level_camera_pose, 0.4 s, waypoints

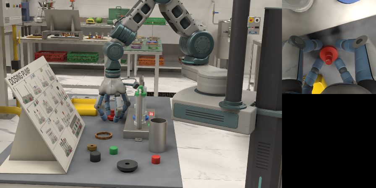R -103 443 1438, 0 100 0, -89 0 -46, 47, tips 0 -33 157, 33 0 157, 0 33 157, -33 0 157. Base. Camera 463, 1 24 97, 100 -3 0
R474611610500600500411500454047t500500500i500500500m500500500r500500500 B500500500

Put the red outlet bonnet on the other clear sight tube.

R474611610500600500411500454035t500506499i492500499m500492499r508500499
